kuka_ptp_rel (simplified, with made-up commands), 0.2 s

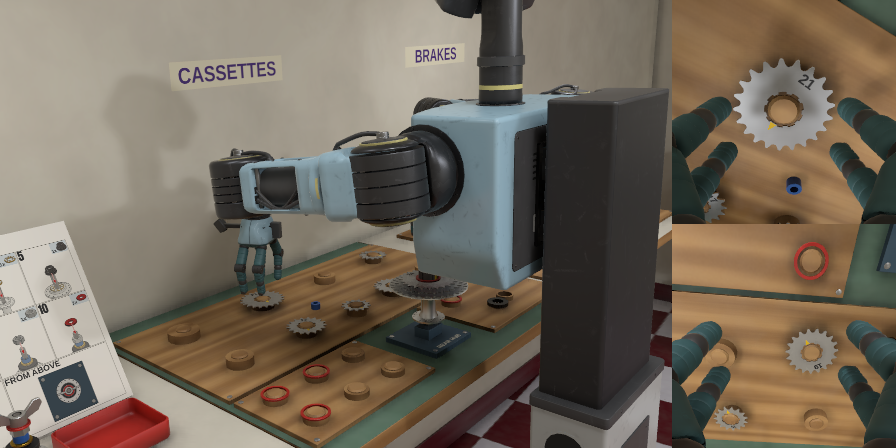R joints 92 76 -87 139 93 -93 -32, 342 -239 151, 0 0 -100, -9 100 0, 84, tips 19 -50 131, 19 50 131, -19 49 131, -19 -50 132. L joints 83 7 -92 56 -95 84 -15, 579 31 58, 0 0 -100, 43 -90 0, 71, tips 19 44 131, 19 -43 131, -19 -43 131, -19 43 131. Torso joints 723. Base. Camera -427 887 530, 66 -71 -27, -74 -67 -4

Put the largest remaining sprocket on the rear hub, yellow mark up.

R: GRIP(83.6)
L: GRIP(71.4)
SET_base({forward 0.3, left -0.1, turn_left 0.01})
